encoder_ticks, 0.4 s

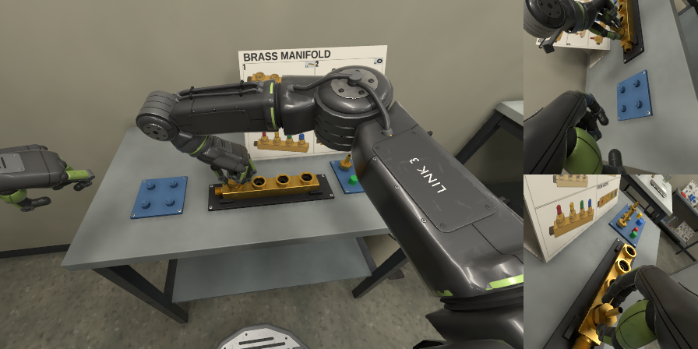R joints 101 -7 -103 71 93 -116 161, 459 17 948, 0 0 -100, 7 -100 0, 25, tips 15 26 124, 24 66 125, 7 66 125, -10 43 56, -22 42 51. L joints 48 95 -34 128 100 -57 -31, 389 327 1021, 32 19 -93, -50 86 0, 22, tips 17 -21 106, 17 -73 107, 6 -43 74, -10 -40 66, -21 -39 60. Torso joints 378. Base. Head -7 47. Camera 102 -6 1346, 67 -8 -74, -12 -99 0
3192,1965,880,2860,3107,734,3878,25,15,26,124,24,66,125,7,66,125,-10,43,56,-22,42,51,2596,3132,1662,3507,3181,1398,1694,22,17,-21,106,17,-73,107,6,-43,74,-10,-40,66,-21,-39,60,378,0,0,2048,1968,2586

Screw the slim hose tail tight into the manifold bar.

3189,1952,873,2822,3137,725,3916,10,15,32,123,24,63,125,7,63,124,-11,43,55,-21,42,51,2595,3134,1659,3507,3182,1403,1692,22,17,-21,106,17,-73,107,6,-43,74,-10,-40,66,-21,-39,60,379,0,0,2048,1968,2586
